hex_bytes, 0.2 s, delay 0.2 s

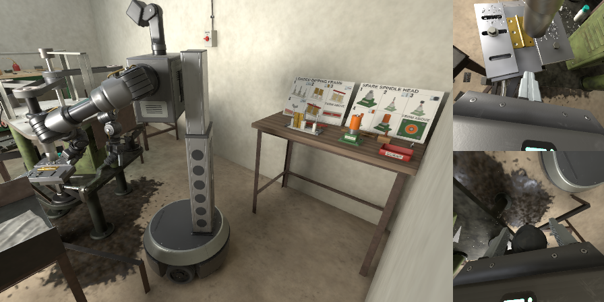R -677 685 1239, -8 99 -12, 83 0 -56, 81. L -880 627 1132, -61 77 20, 32 0 95, 0. Base. Camera 1330, 0 44 90, 100 0 0

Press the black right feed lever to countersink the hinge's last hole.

84B7E6871800800800426800800800800800800FFF800800800
